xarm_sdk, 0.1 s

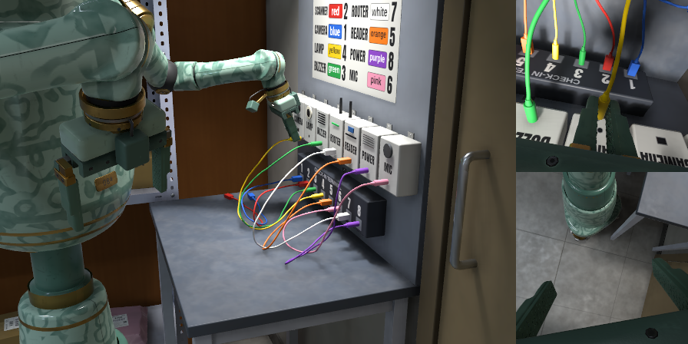R 358 -232 1165, -24 26 -93, 39 91 16, 110. L 289 614 1048, 27 24 -93, -64 77 2, 11. Base. Camera 766 -740 1394, -38 88 -30, 92 39 -2
right.set_servo_cartesian([357.6, -232.3, 1164.8, 170.6, -18.7, 159.7])
right.set_gripper_position(850)
left.set_servo_cartesian([289.4, 613.8, 1048.0, 179.1, 21.2, -140.8])
left.set_gripper_position(82)
base.move(0.0, 0.0, 0.0)

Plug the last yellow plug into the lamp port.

right.set_servo_cartesian([357.6, -232.4, 1164.8, 170.6, -18.6, 159.7])
left.set_servo_cartesian([292.6, 617.2, 1047.6, 179.1, 21.5, -140.6])
left.set_gripper_position(4)
base.move(0.1, 0.1, 0.0)
